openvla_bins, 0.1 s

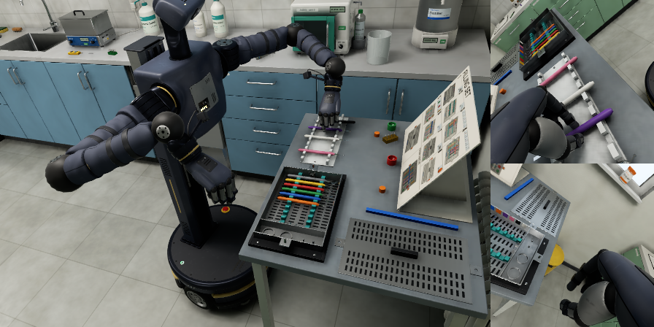R -53 87 915, 12 78 61, 85 23 -47, 6, tips 15 32 124, 15 61 125, 7 44 74, -10 40 66, -22 39 59. L 305 -139 1419, 13 76 64, 35 -64 68, 0, tips 15 -36 124, 16 -57 126, 7 -44 71, -10 -41 63, -21 -40 56. Base. Camera 1707, -13 -78 -61

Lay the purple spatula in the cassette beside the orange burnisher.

128 128 128 128 128 128 15 128 128 128 128 128 128 128 128 128 128 128 128 128 128 128 128 128 128 128 128 128 0 128 128 128 128 128 128 128 128 128 128 128 127 128 128 127 128 128 128
